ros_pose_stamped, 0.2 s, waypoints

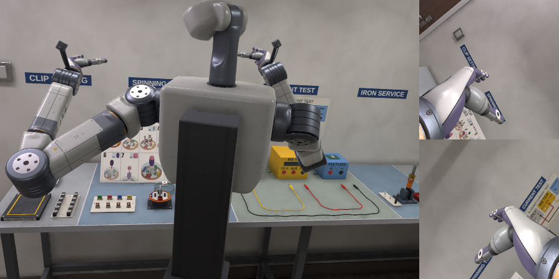R 571 -33 1430, 50 86 12, 86 -51 8, 96, tips 15 -12 123, 21 106 124, 4 106 125, -13 107 122, -28 104 102. L 308 493 1383, 91 -38 14, -39 -92 6, 96, tips 15 12 123, 21 -106 124, 4 -106 125, -13 -107 122, -28 -104 102. Base. Camera -888 -104 1594, 93 12 -35, 16 -98 8
right_pose: {position: {x: 0.5712, y: -0.0332, z: 1.4298}, orientation: {x: -0.562, y: -0.355, z: -0.662, w: 0.347}}
right_gripper: {position: 0.0960}
right_thumb: {thumb_x: 0.0149, thumb_y: -0.0120, thumb_z: 0.1231}
right_index: {index_x: 0.0211, index_y: 0.1056, index_z: 0.1242}
right_middle: {middle_x: 0.0039, middle_y: 0.1063, middle_z: 0.1253}
right_ring: {ring_x: -0.0125, ring_y: 0.1067, ring_z: 0.1216}
right_little: {little_x: -0.0281, little_y: 0.1044, little_z: 0.1022}
left_pose: {position: {x: 0.3077, y: 0.4932, z: 1.3827}, orientation: {x: 0.645, y: -0.108, z: 0.737, w: 0.171}}
left_gripper: {position: 0.0960}
left_thumb: {thumb_x: 0.0150, thumb_y: 0.0120, thumb_z: 0.1231}
left_index: {index_x: 0.0211, index_y: -0.1056, index_z: 0.1242}
left_middle: {middle_x: 0.0039, middle_y: -0.1062, middle_z: 0.1253}
left_ring: {ring_x: -0.0126, ring_y: -0.1069, ring_z: 0.1215}
left_little: {little_x: -0.0282, little_y: -0.1044, little_z: 0.1022}
base: {forward: 0.0000, left: 0.0000, turn_left: 0.000}

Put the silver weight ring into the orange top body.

right_pose: {position: {x: 0.5704, y: -0.0319, z: 1.4300}, orientation: {x: -0.562, y: -0.356, z: -0.662, w: 0.346}}
left_pose: {position: {x: 0.3072, y: 0.4952, z: 1.3823}, orientation: {x: 0.644, y: -0.108, z: 0.738, w: 0.171}}
base: {forward: 0.0124, left: -0.0358, turn_left: 0.093}
